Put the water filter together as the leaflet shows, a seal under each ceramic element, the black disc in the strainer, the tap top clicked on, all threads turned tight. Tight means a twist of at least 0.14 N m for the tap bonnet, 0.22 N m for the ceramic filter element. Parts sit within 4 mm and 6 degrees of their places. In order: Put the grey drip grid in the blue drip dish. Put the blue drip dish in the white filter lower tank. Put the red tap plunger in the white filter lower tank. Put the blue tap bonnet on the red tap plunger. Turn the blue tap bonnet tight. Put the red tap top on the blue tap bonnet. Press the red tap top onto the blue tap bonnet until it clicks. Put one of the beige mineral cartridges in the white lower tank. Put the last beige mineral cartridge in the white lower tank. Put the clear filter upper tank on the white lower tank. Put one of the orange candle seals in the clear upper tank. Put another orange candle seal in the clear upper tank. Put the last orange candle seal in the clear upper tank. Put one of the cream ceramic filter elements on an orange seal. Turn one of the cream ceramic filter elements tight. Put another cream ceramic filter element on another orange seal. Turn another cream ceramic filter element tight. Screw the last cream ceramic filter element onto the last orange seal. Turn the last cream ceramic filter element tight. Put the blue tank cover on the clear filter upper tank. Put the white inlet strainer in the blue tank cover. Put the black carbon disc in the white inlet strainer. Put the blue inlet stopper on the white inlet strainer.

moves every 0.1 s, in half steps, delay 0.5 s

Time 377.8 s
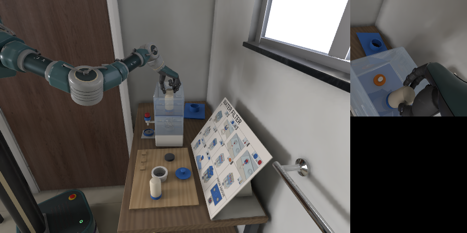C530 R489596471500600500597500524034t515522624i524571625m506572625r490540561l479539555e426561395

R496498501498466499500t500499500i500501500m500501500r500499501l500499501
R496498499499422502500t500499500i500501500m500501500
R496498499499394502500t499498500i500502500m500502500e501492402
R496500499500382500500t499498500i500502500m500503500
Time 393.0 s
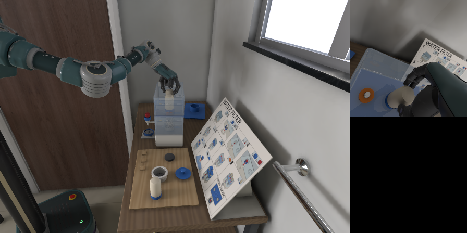C530 R490597471500600498600500503039t515519624i524573625m507574625r491540559l479539553e428558399

R498498499502412501500t500503500i500498500m500498500r499500506l500500505
R498496501504426501500t500505500i500496500m500495500
R498496501504446499500t500505500i500496500
R496498501502486499500t500501500i500501500m499500500
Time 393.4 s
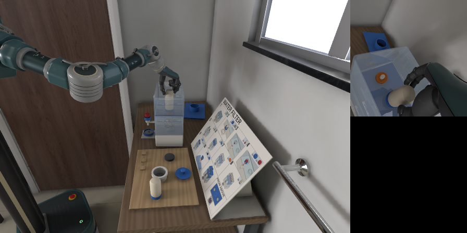C530 R489597471500600498576502565041t515519624i524575625m507575625r491540560l478539555e427554386

R496498501500528500500t500506499i500499500m500499499r500500499l501500499e500492487
R496500501500562500500t500511498i499497500m500497499r500500497l501500497e495498480
R498498501500580500500t501513497i499495499m500494498
R498498501500590500500r500500497l501500497
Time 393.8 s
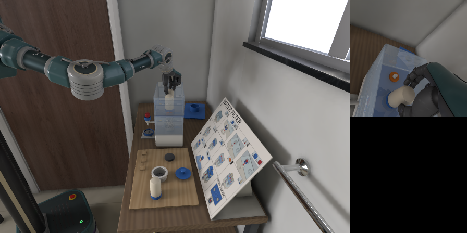C530 R490597471500600499530501595036t515521625i524572625m507572625r490540566l478539560e428554389

R498498501500594500500t503512498i499493499m500492499r500500497l501501497
R498498501499602498500
R498498501498612499500m500493498r500500497l500500498
R498498501500618500500r500501497l500500498
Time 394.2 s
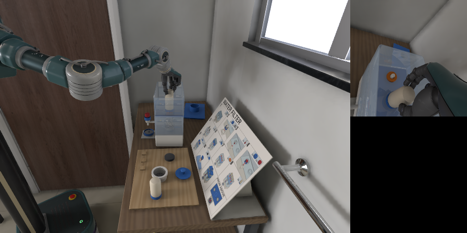C530 R489597471500600499569501572034t514523624i524572625m506573625r490540563l479539557e427554386

R498498499500620500500
R498498499498610499500
R496498501496588499500t502514497i500495499r500501498l500501498
Rt501507499i500498500m500497500r500500499l500500499
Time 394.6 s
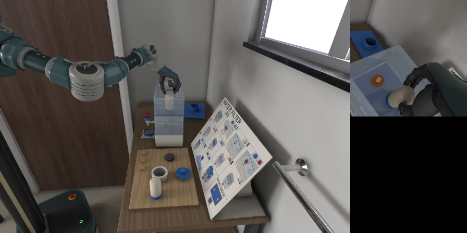C530 R490597471500600500600500504034t515523624i523571626m507572625r490540560l479540554e428556393

R496498499498490499500t501500500i499500500m500499500r500500501l500500501e504494493
R497498497499442502500t501498500i499501500m500501500
R496498499499406502500t500498500i500501500r500500501
R496500501499386502500t499498500i500502500m500503500e497492397
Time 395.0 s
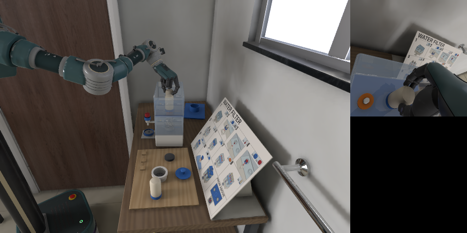C530 R490597471501600500581499442034t514522624i524571625m507571625r490541558l479540552e427559414

R496500501500378500500t499498500i500503500m500503500
R496498501502384501500t500498500i500503500m500502500
R496498501502394501500r500500502l500500502e494482442
R498496501502400501500r500500504l500500503
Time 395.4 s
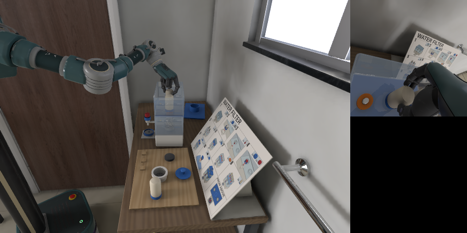C530 R490597471500600499596499471038t516520625i523572626m507573625r490541559l478540553e428558404

R498496501502406501500l500500503
R498498499502414501500t500503500i500497500m500498500r500499505l501499505
R498498499502428501500t500506500i500494500m500495500
R496498501502444501500i500494500m500495500r500500503e506496523
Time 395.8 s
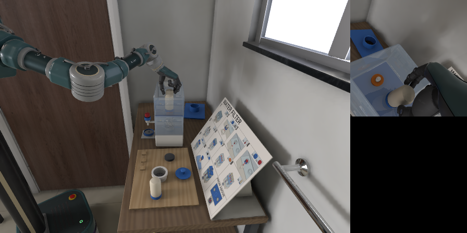C530 R489597471500600498586501551042t515518625i523576626m507575625r490541559l478540554e427555388

R495496503502482501500t500502499i500498499m500499499
R496496501502522499500t500506499i500498499m500498499r500501499l500500499
R496498499501556498500t501512497i500496498m500497498r500500497l500500497e493510481
R496498499500576500500t502513498m500496499l501500497e491518489
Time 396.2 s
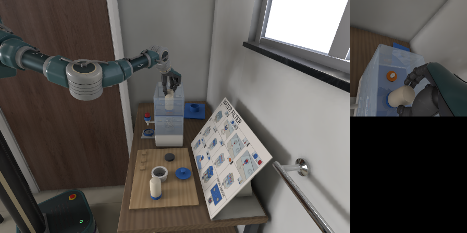C530 R490597471500600498536502593036t515521625i523573626m506573626r490540565l479539560e427554388

R498498501500590500500t502512498i499493499m500493499r500500497e492528506
R498498501500598500500r500500497l501501497
R498498501500604500500m499493498
R498498501498608499500r500500497
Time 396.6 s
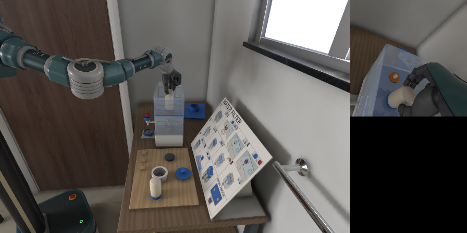C530 R489597471500600499548501588035t514522624i524572625m507573625r490541565l479539559e427553386

R498498501499594498500r500500497l500500498
R498498501499574498500
R498496499498544499500t502513497r500501497l500500498
hold
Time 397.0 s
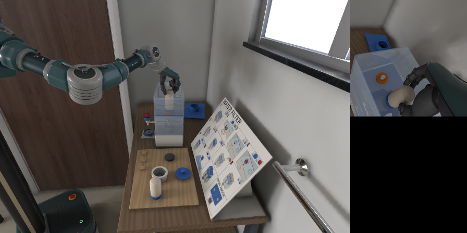C530 R489597471500600500593500536034t515523624i524571625m507572625r490540561l479540555e426558390

hold
Rm500495499r499501499l500501499
Rt502511498i499495499m500496499
R496496501500484500500t501505499i500498499m500498499
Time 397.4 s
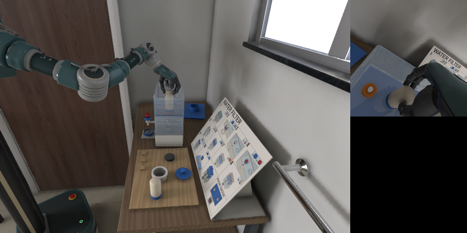C530 R490597471501600500599499483034t515523624i523571625m506571625r491540558l479540553e427561401

R496496501500460500500t500499500i500501500m500501500r501499500l500499501
R496498501500430500500i500501500
R496498501500408500500t499498500i500502500m500502500
R494498500500398500500t499498500i500502500m500503500
R496498501502398501500t499497500i500502500m500503500
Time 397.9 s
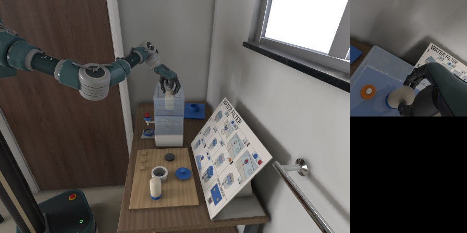C530 R490597471500600499599499486034t516522624i523571625m506571625r490542556l479541551e427561401

R496498501502404501500
R498498501502410501500t500503500i500499500m500499500r499499507l501499506
R498498501502426501500t500506500i500495500m500495500r499500509l501499507
R496498501502444501500r499500508
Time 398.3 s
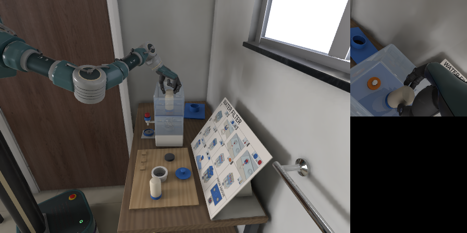C530 R489597471500600498589501545039t515520624i524574625m506574625r491541557l478540552e426559389

R496498501502466501500t500501500m500496500
R496498501t500505499i500499500m500499500r500500501
Rt500510498i500497499m500498499r500500498l500501498
Rt500515497i500496499m500496498r500500497l500500497
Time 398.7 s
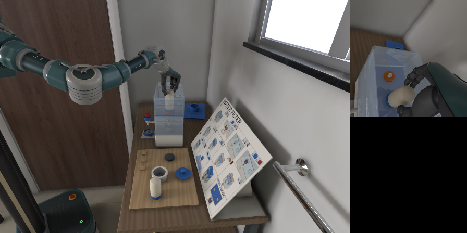C530 R489597471500600498549501587040t515520625i523574625m506575625r491540560l479539555e426557388

Rt500515497i499494499m500494498r500500497
R498498501498506499500t501524493i499489497m500489496r500500497l501500498
R498498501498514499500t502533488i498484496m500485495r500500497l501501498
R498498501500524500500m500485494l501501498
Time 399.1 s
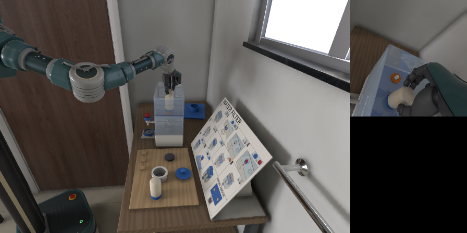C530 R489597471500600499531501595035t516522624i524571625m506572625r490540565l479539559e427557390

R498498501501532498500t503535487i498483495m500483494r500500497l500500498e498496485
R498498501501538498500l500500498
R498498501500538500500r500501497l500500498
R498498501500538500500l500501498
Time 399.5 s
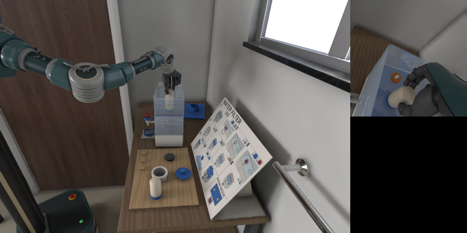C530 R489597471500600499535501594032t515524624i524570625m506572625r490540561l479539556e427557390

R498498501500538500500
R498498499501538498500
R498498499501538498500t506535487r500501499l500501499
R498498499500540500500
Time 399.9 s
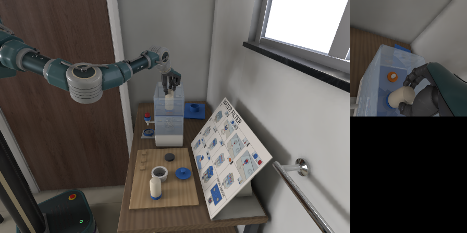C530 R489597471500600499555501584032t515524624i525570625m507572625r490540559l479540553e426556387

R498498499500540500500
R498498499498538499500r499501499
R498498499498538499500
R498498499500538500500
